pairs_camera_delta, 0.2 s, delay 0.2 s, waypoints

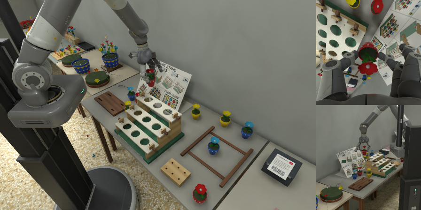R -45 -170 1127, 20 80 57, 39 -60 70, 54, tips 0 -40 176, 30 94 176, 0 37 178, -30 94 177. Base. Camera 856, -6 -77 -63

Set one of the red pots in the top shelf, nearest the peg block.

position x=+22 y=+34 z=-34 rotation rx=-0.2 ry=+2.3 rz=+1.3 grip=-14 thumb thumb_x=+0 thumb_y=+8 thumb_z=-1 index index_x=+0 index_y=+0 index_z=+0 middle middle_x=+0 middle_y=-11 middle_z=-2 ring ring_x=+0 ring_y=+0 ring_z=+0 | base forward=+0 left=+0 turn_left=+0.0
